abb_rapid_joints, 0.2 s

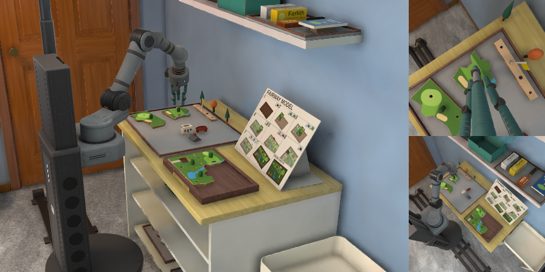R joints -40 22 27 98 14 50 -111, 582 325 78, 15 37 -91, 97 9 20, 34. Torso joints 574. Base. Camera -490 -1992 975, 43 81 -39, 89 -47 0
MoveAbsJ [-39.7,22.0,26.9,97.5,13.9,50.0,-111.0], vmax, fine, tool0;
g_MoveTo 33.9;
Set_torso [573.6];
Set_base [0.0,0.0,0.0];

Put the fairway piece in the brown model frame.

MoveAbsJ [-39.9,22.1,27.2,98.2,14.6,49.0,-111.2], vmax, fine, tool0;
